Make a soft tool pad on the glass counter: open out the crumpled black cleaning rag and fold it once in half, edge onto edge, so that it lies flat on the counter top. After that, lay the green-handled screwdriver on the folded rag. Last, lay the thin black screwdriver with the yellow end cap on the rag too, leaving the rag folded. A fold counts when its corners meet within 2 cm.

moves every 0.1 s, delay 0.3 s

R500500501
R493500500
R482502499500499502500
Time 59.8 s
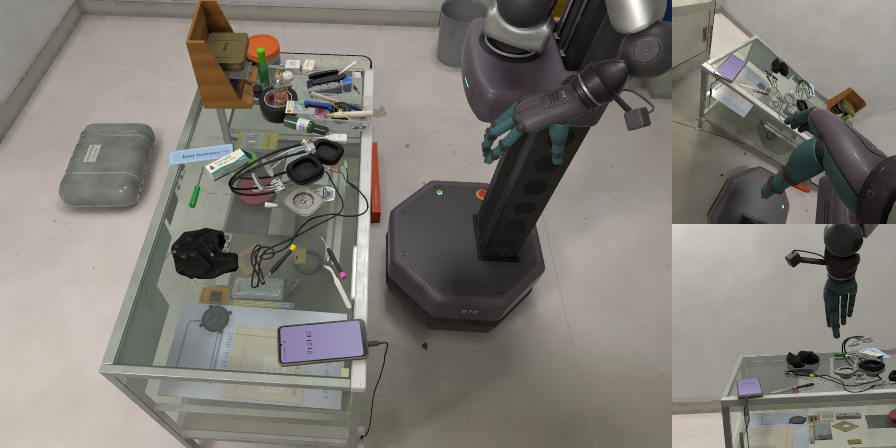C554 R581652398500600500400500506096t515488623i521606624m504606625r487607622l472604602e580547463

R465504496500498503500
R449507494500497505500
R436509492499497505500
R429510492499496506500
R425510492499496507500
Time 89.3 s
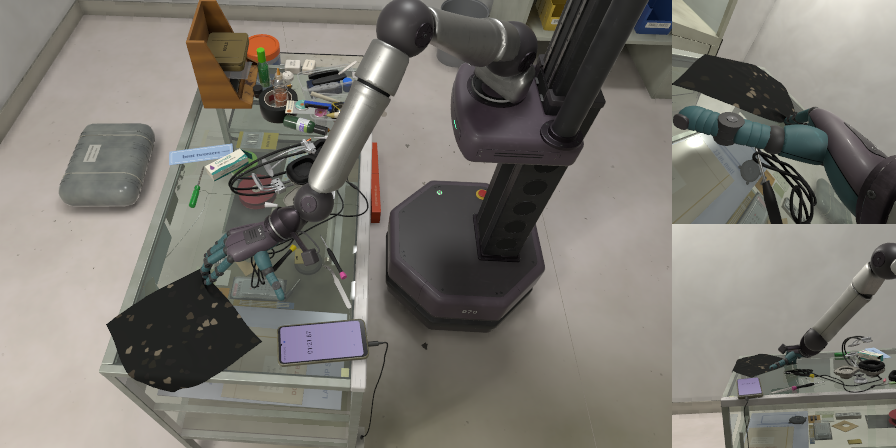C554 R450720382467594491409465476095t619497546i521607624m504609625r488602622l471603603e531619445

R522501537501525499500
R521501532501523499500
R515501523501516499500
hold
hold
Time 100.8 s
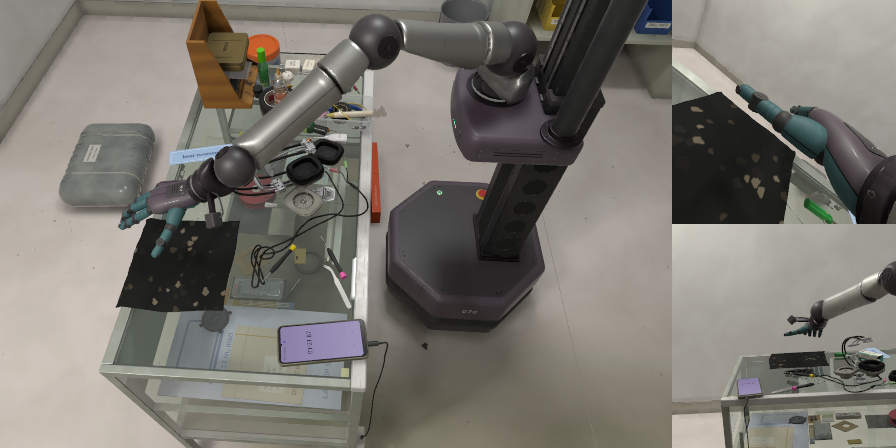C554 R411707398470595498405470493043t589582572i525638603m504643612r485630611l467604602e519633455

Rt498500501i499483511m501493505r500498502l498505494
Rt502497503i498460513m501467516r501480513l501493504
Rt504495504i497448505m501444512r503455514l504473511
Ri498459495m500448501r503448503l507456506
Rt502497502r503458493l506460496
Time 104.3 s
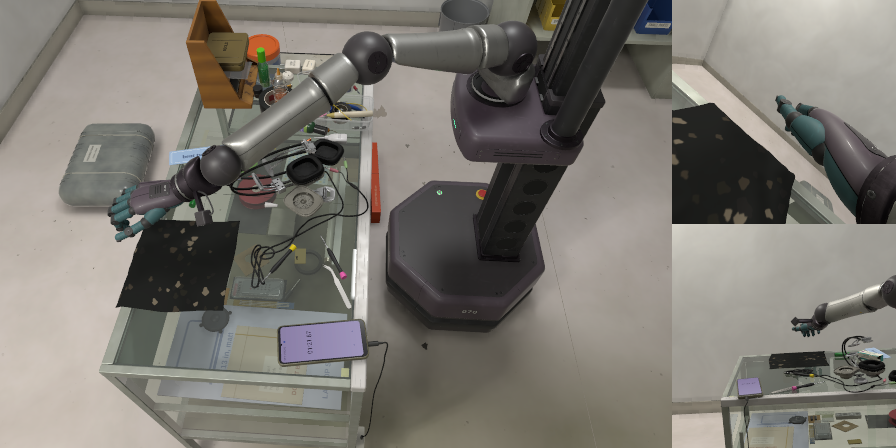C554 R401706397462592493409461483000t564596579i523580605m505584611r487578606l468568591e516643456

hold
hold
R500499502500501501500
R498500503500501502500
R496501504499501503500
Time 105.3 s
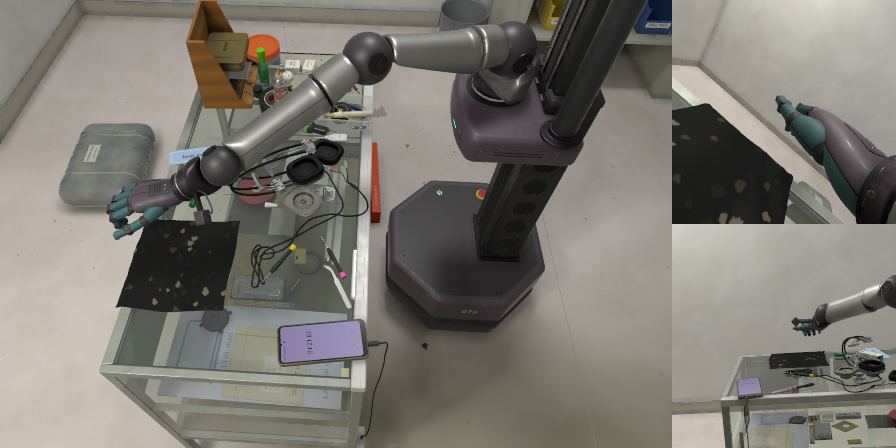C554 R399706398458591492411457485000t564596579i523580605m505584611r487578606l468568591e516643455

R490499504496499508500e505510486
R491498502496497508500e507510484
R493497501496496507500e505511483
R495496499496495505500e508510484
R497496498496494503500e507511484
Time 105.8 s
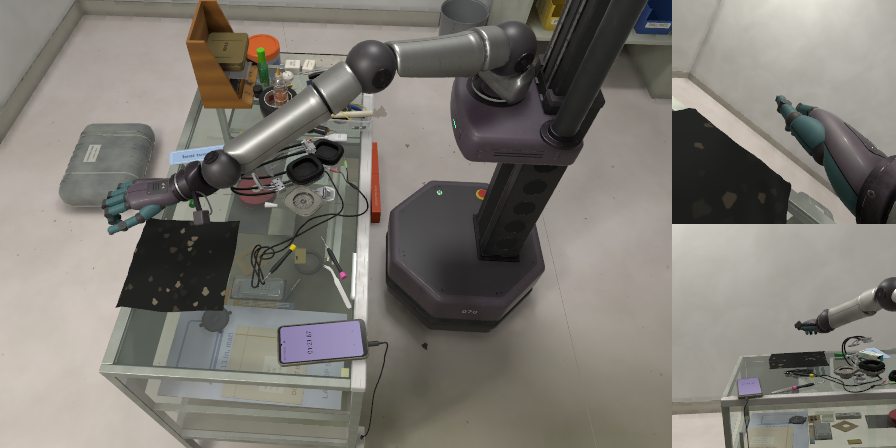C554 R394706400449585488416448487000t564596579i523580605m505584611r487578606l468568591e518646450

R500496496497494501500e506511484
R502497496498494500500e508511483
R504496495499494498500e509511483
R505495496500495496500e508512483
R506495496501497495500
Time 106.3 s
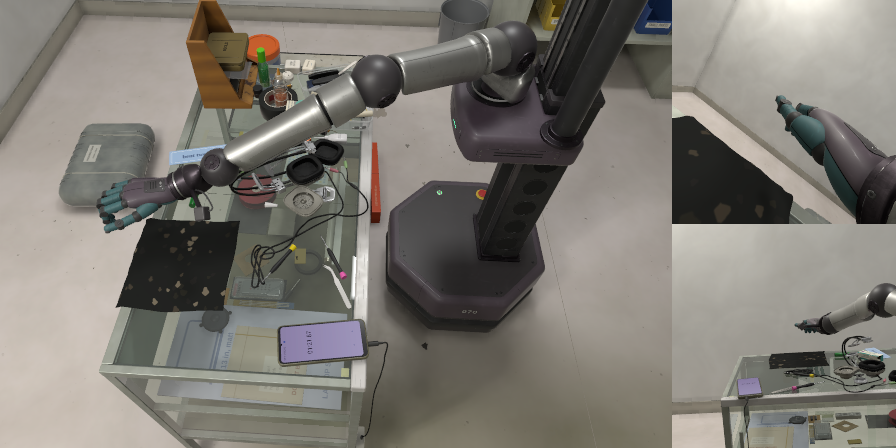C554 R392705398447582480419444483000t564596579i523580605m505584611r487578606l468568591e521649444

R507495498502500494500
R507493498502502494500
R507492500503503494500
R507491500503505495500
R507489502504506496500
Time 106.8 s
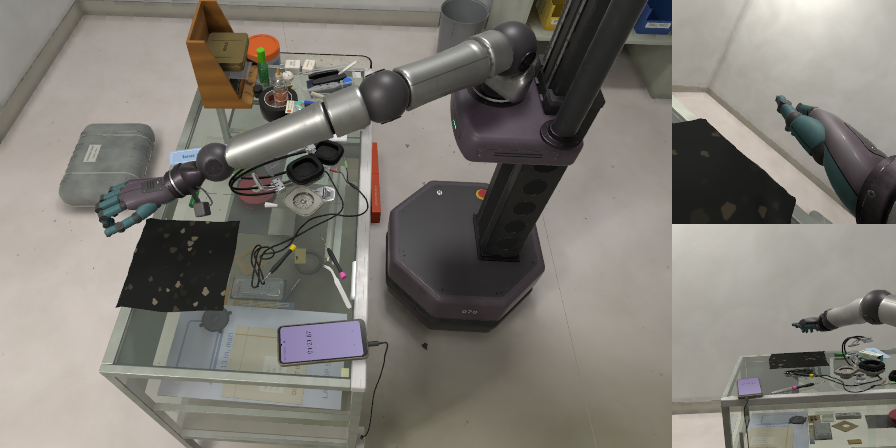C554 R394704396453586479417449479000t564596579i523580605m505584611r487578606l468568591e524653437

R507487501503507497500
R506486502503508498500
R505487502503507499500
R504488502502507499500e505511493
R503490502502506500500e504508496
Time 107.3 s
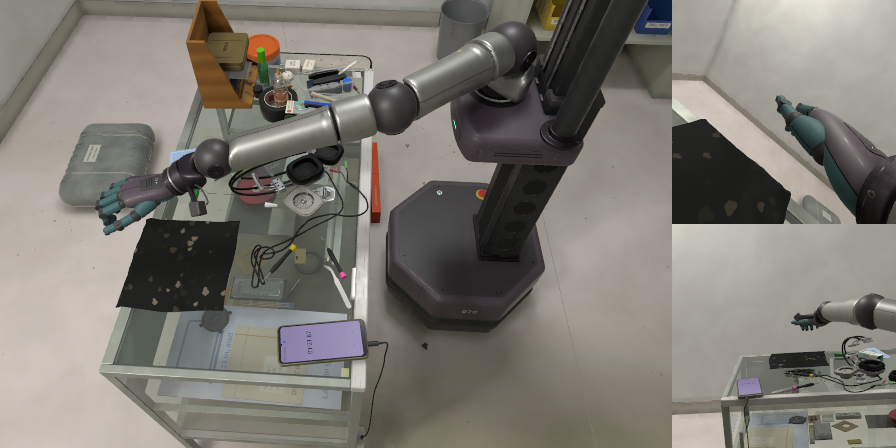C554 R396700396456589487412455483000t564596579i523580605m505584611r487578606l468568591e528655432

R503492501e503509496
R503494501501503501500e501504497
R502495501e500502499
Re499502500
hold
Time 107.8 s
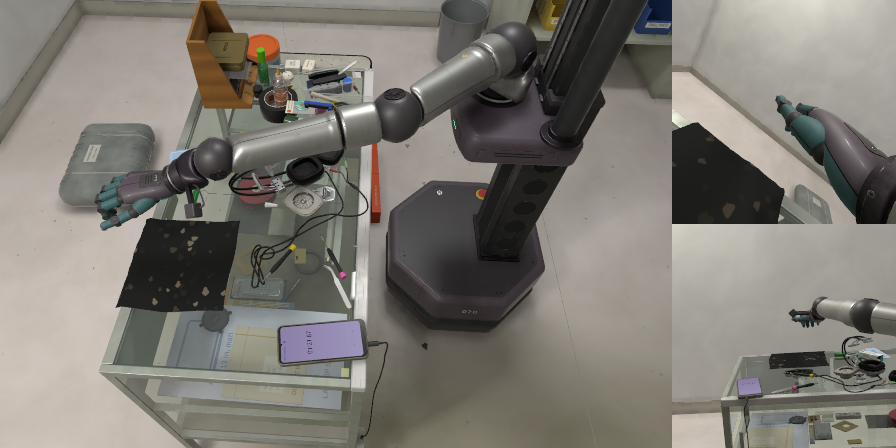C554 R397697397456590492411455489000t564596579i523580605m505584611r487578606l468568591e529657430

R501498501500500500500
hold
hold
hold
R502502501e499506500
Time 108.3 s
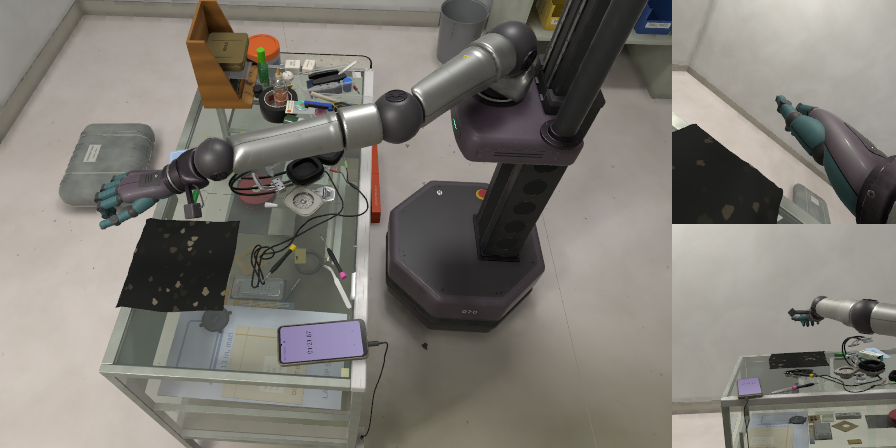C554 R397697397456589493411455489000t564596579i523580605m505584611r487578606l468568591e529657430

R502509501e499512501
R502519501e499522501
R502528501e499530501
R501534501e498534502
R501535501e498535502
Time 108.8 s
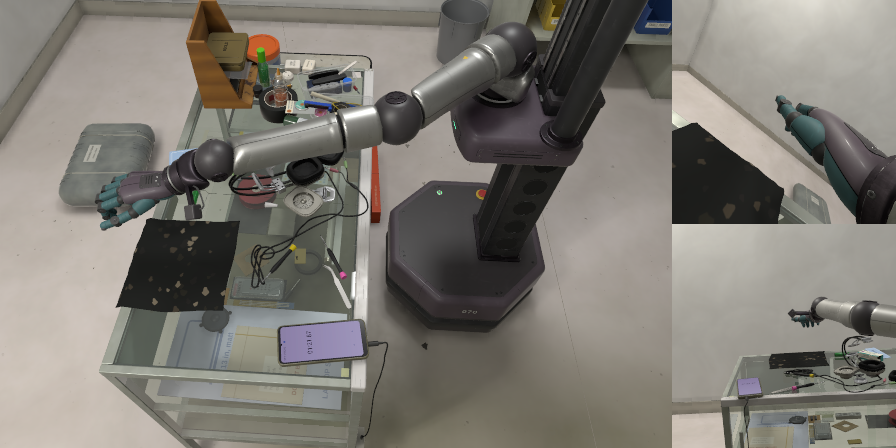C554 R397699397456590493411455489000t564596579i523580605m505584611r487578606l468568591e530660430

R501535501e498535502
R501532502e499535501
R502531502e500534500
R502527502e500532500
R502520501e500526500
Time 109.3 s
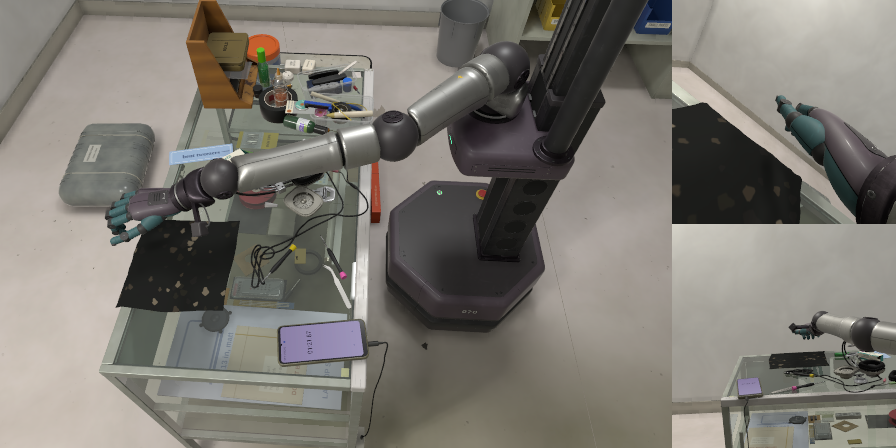C554 R397713397456589493411455489000t564596579i523580605m505584611r487578606l468568591e529673430

hold
hold
R501500501
hold
hold
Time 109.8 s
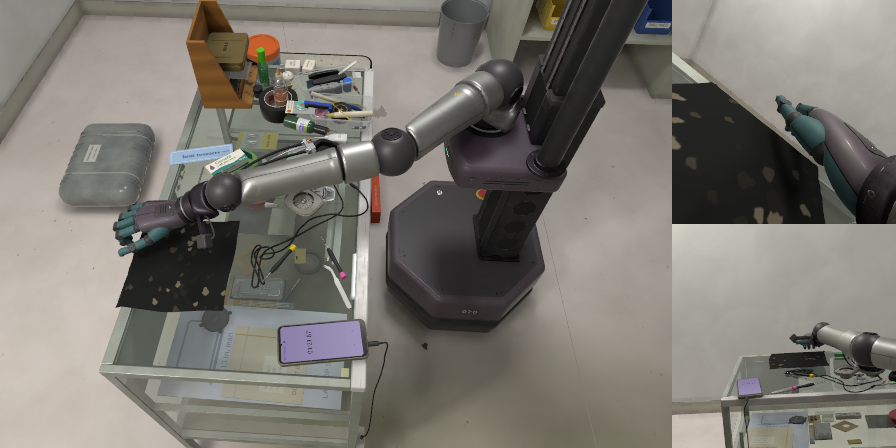C554 R397721397456589493411455489000t564596579i523580605m505584611r487578606l468568591e530682430

hold
hold
R499506501499499500500
R496514501
R496521502497499501500
